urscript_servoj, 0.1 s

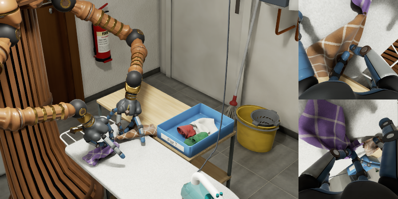R joints 74 75 -124 128 53 -46 7, 507 -192 942, 24 41 -88, 46 75 48, 0, tips 0 -1 176, 115 0 177, 4 16 184, -116 0 177. L joints 40 56 -104 108 65 -76 133, 510 -11 895, -12 -25 -96, -45 -85 28, 5, tips 0 19 184, 139 0 161, 1 -6 176, -140 0 160. Torso joints 483. Base. Camera 1269 -1575 2124, -32 80 -52, 93 36 -2
servoj([1.2907, 1.3163, -2.1657, 2.2398, 0.9277, -0.8033, 0.1179]) # right
rq_move(255) # right
set_thumb([0.000, -0.001, 0.176]) # right
set_index([0.115, 0.000, 0.177]) # right
set_middle([0.004, 0.016, 0.184]) # right
set_ring([-0.116, 0.000, 0.177]) # right
servoj([0.6923, 0.9827, -1.8213, 1.8778, 1.1313, -1.3350, 2.3249]) # left
rq_move(248) # left
set_thumb([0.000, 0.019, 0.184]) # left
set_index([0.139, 0.000, 0.161]) # left
set_middle([0.001, -0.006, 0.176]) # left
set_ring([-0.140, 0.000, 0.160]) # left
set_torso([0.483])
set_base([0.000, 0.000, 0.0000])

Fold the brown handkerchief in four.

servoj([1.3062, 1.3444, -2.1680, 2.2335, 0.9635, -0.7699, 0.0754]) # right
set_thumb([0.000, 0.018, 0.162]) # right
set_middle([0.000, -0.029, 0.151]) # right
servoj([0.6820, 0.9821, -1.8418, 1.8580, 1.1033, -1.3433, 2.3327]) # left
rq_move(255) # left
set_thumb([0.000, -0.003, 0.171]) # left
set_index([0.140, 0.000, 0.160]) # left
set_middle([0.000, -0.012, 0.179]) # left
set_ring([-0.141, -0.001, 0.159]) # left
set_base([0.000, 0.000, -0.0001])
